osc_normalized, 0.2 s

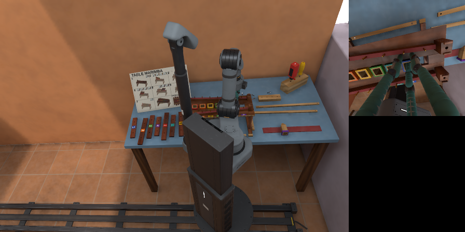R 358 223 178, 1 0 -100, 97 -25 1, 26. Base. Camera -547 -501 1329, 36 58 -73, 75 -64 -15

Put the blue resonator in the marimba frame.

[-0.005, 0.000, 0.066, 0.000, 0.000, 0.000, 0.60, 0.000, 0.000, 0.000]
